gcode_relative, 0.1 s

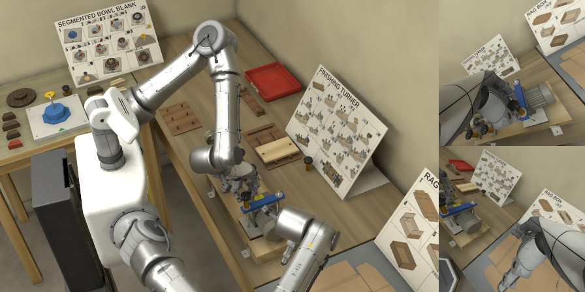R 477 -266 248, -22 12 -97, 89 43 -15, 104, tips 9 -10 133, 25 112 135, 7 113 135, -11 113 131. L 407 -2 211, 0 0 -100, -94 -34 0, 22, tips 15 -31 134, 26 -68 136, 6 -70 136, -11 -47 60. Base. Camera 127 -1173 1492, 14 73 -66, 96 -26 -9

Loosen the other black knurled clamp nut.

T2 G91 G1 X0.4 Y-0.2 Z0.0 A0.0 B-0.1 C11.4 S7.1
T2 M100 (thumb) 0.0 1.0 1.0
T2 M100 (index) -0.7 -1.0 -0.1
T2 M100 (middle) 0.1 -1.1 0.1
